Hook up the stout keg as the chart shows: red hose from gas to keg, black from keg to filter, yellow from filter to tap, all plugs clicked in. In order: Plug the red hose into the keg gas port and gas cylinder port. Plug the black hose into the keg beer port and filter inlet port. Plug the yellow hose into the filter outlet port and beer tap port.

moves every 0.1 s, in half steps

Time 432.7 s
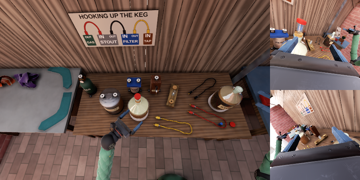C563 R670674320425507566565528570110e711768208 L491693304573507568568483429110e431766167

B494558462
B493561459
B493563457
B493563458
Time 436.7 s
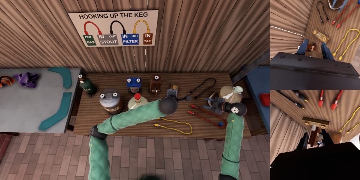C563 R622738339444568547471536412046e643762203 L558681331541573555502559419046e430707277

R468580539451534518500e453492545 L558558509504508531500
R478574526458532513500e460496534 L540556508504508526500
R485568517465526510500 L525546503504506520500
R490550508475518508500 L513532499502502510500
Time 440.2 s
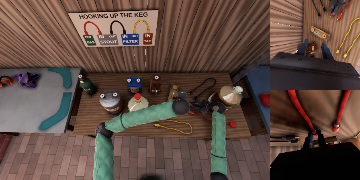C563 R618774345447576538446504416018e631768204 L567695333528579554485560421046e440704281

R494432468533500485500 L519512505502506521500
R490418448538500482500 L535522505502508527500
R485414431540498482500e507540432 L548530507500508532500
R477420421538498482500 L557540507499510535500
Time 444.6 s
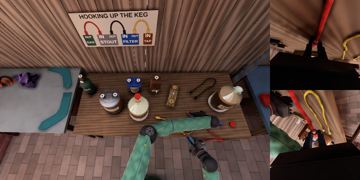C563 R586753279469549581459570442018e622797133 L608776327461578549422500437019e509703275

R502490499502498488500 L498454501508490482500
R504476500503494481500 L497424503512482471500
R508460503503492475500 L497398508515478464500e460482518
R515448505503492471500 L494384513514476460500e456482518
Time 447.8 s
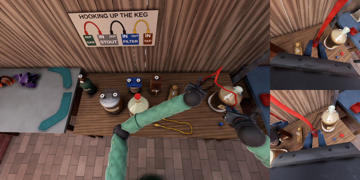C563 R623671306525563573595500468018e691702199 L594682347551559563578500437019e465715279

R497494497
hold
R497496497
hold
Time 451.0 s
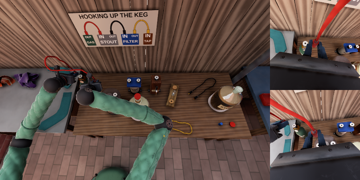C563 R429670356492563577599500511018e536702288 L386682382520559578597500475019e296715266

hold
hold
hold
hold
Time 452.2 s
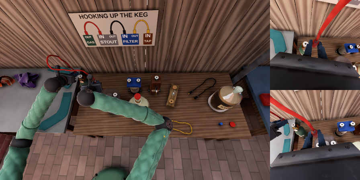C563 R429674356492563577599500510018e536704287 L385684384520559578597500475019e296716266

R494576485 L478530537
R491588484 L474534543500498500500
R491586482 L476536542
R492576486 L482540529
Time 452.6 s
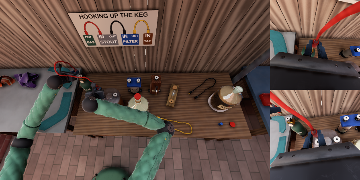C563 R427693353492563577599500510018e540713281 L380692393519560578597500476019e297717265

R496566491 L487540516500500500500
R498546494 L494532507
R498528494 L496524501
R499512496
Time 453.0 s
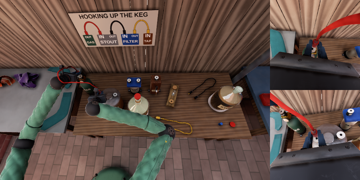C563 R427705352492563577599500510018e542719278 L378700396519560578597500476019e297721264

L499500496
hold
hold
hold
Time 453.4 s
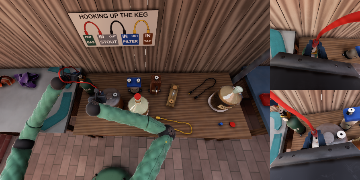C563 R427705352492563577599500510018e542719277 L378700396519560578597500476019e297721264

hold
hold
R497496499501502502500
hold
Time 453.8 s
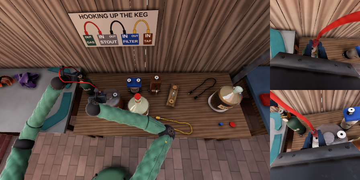C563 R427705352492563577600501510018e542719277 L378700396519560578597500476019e297721264

R497496499500500500500
hold
R499496496
L497498497
R498500494 L496500495499500498500
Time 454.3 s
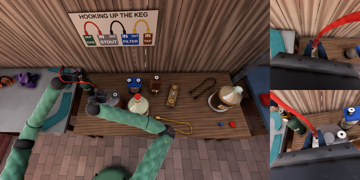C563 R427705352492563577600500510018e542719277 L378700396519560578597500476019e297721264

R497504493 L495502493
R497504493 L495502493497500499500
R500502494 L496504495
R500502494 L496502495
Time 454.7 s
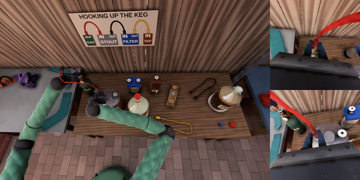C563 R427707351492563577600500510018e542720277 L378702395519561577597499476019e296722263

R498504494 L498504494
R497506497 L499506496
R497508497 L499508496
R499508498 L499508496
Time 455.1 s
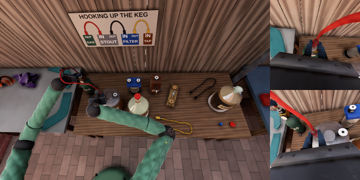C563 R427708351492563577600500510018e542721276 L377704395519561577597499476019e296723262

R499508498 L499508496
R499508498 L499506498
R499508496 L499508498
R499512498 L499512498
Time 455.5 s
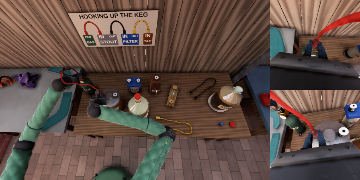C563 R427710351492563578600500510018e543722275 L377705395520560577597499476019e296724262

R497514499 L499516498
R497512499 L499514498
R497516499497500499500 L499518498
R497520499 L499522498
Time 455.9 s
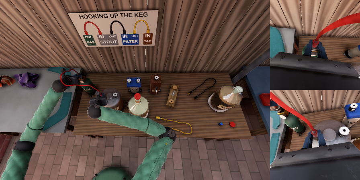C563 R427712351492562578600500510018e543722274 L377706395520559578597499476019e296725261

R497524499 L499526498496500500500
R497528499 L499530498
R499526498 L499530498
R497532499 L499532498
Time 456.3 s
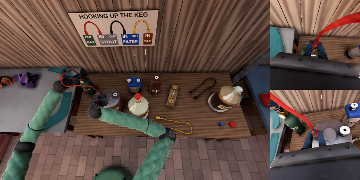C563 R427713351492561579600500510018e543723274 L377708395520558579597499476019e296726260

R497500499496500500500 L497500499496500500500
hold
hold
hold
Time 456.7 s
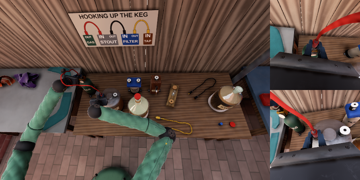C563 R427713351492562578600500510018e543723274 L377708395520560578597498476019e295726261

hold
hold
R497496497497500499500 L497496497496500501500
R497494497 L497494497
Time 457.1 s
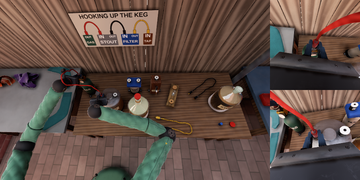C563 R427713351492563577600500510018e543723275 L377708395520561577597498476019e295725261

hold
hold
hold
hold
hold
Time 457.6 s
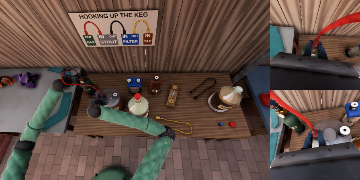C563 R427713351493564577600500510018e542722275 L377708395520561576597498476019e295725261

R497492497500500500528 L497494497503498501528
hold
hold
L499496496500500500500
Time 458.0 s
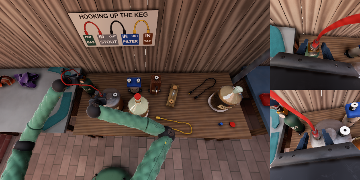C563 R426712351493564577600500510046e542722275 L377707395519561577597499477047e295725261

hold
hold
R501492491 L498492490
R500482478 L493482477
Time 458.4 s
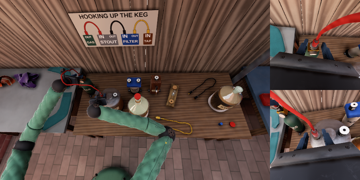C563 R427711350493564577600500510046e542722275 L377706394519561577597499476047e295725261

R501466459 L485466457
R503448443 L476452434
R502438435 L462446423
R501434433500500500500e499472513 L450448419
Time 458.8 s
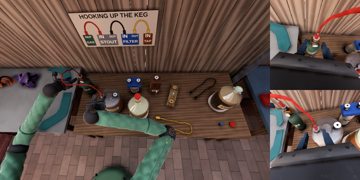C563 R427700338492563577599500510046e543719276 L370697380519560577597499477047e286724257

R501432450e508444520 L431460431
R500434474e507442523 L410474452
R503440501e495464519 L406484486
R508442520e495474515 L419482520
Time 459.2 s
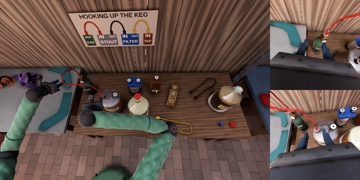C563 R428687334492563577600500510046e544708281 L352691373519560577597499476047e273723248

R512452525 L451480533
R513462516 L476480531
R508474503 L492484516
R502486499 L497490503
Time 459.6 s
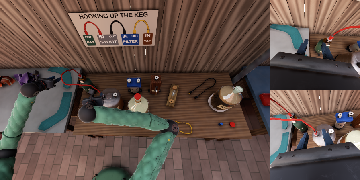C563 R431681338492564577600500510046e544704282 L348689379519561577597499476047e272719249

hold
hold
L497498499
hold
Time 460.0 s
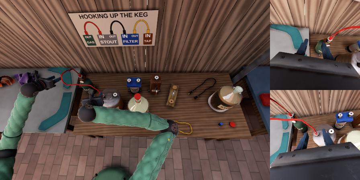C563 R430680338492563577600500510046e544704282 L347689379519561577597499476047e272719249

hold
R501498497 L501498497
hold
hold
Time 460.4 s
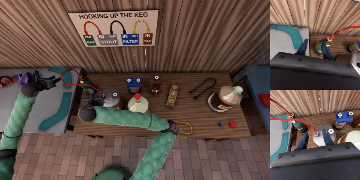C563 R431681338492563577600500510046e545704282 L348689379519561577597499476047e272719250

R499496496 L497496499
hold
hold
R499492496e497500499 L499492496e508498503
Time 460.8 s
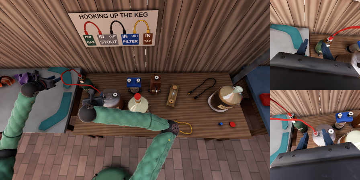C563 R431680338493563577600500510046e545704282 L348689379519561577597499476047e272719250

R499482496e497490499 L499482496e508488503
R499470496e496480501 L499470496e508478503
R499462496e496470501 L499462496e506468504
R497454497e494464502 L499454498e507460506
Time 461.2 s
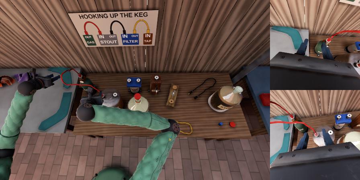C563 R431674338493563577600500510046e545698282 L348682379519561577597499476047e272714250

R497444499e493458505 L499444498e507454508
R499446498e495460504 L499446496e507456508
R499454496e496466501 L499454496e507462506
R499460496e496470500 L499460496e508466503
